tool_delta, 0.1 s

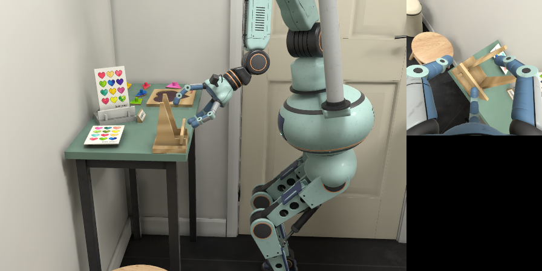R -47 475 1275, -79 55 -27, -42 -18 89, 87, tips 0 -52 146, 43 25 147, -45 26 147. Camera 586, 0 39 92, 100 1 0

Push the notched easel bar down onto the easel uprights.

R507506496517489501493t500504500i494497499m506496499
